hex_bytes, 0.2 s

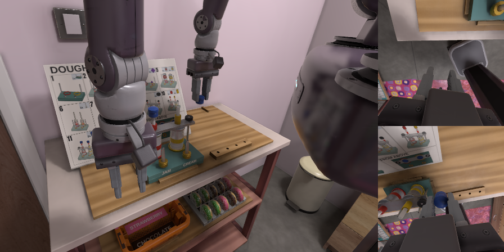R 55 233 629, 0 100 1, 84 -1 54, 29. L -94 288 268, -1 100 0, 93 1 38, 33. Base. Camera 438, 3 49 87, 100 -7 0

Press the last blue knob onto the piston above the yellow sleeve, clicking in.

77361270880D7EF770FFA7FD7FD801800800800A75800800800
